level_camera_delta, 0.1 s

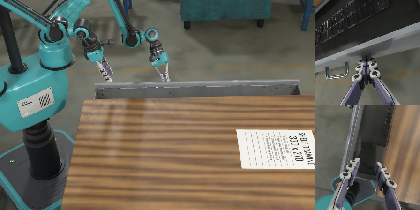R -250 1120 1588, 31 95 8, 0 9 -100, 41. L 11 1285 1719, 29 78 -56, -94 34 -1, 0. Camera 1356, -2 63 77, 100 3 0

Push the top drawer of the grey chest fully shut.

R500500499500500500500 L501499432498501500501
